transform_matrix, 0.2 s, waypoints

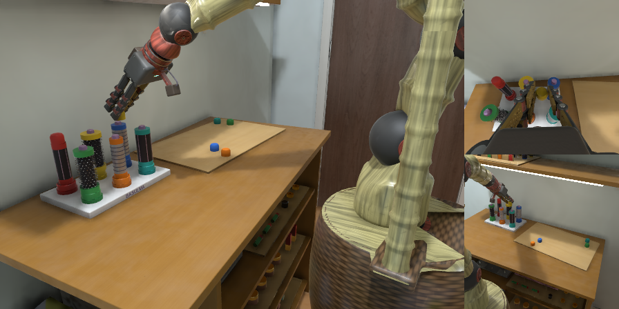R 626 291 203, 72 9 -69, 14 -99 1, 28. Camera -102 790 390, 57 -74 -36, -80 -60 -1
matrix: 0.678 0.142 0.721 0.626 0.107 -0.990 0.094 0.291 0.727 0.013 -0.686 0.203; gripper: 0.028

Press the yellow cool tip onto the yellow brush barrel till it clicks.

matrix: 0.678 0.190 0.710 0.653 0.136 -0.982 0.133 0.330 0.723 0.006 -0.691 0.197; gripper: 0.017
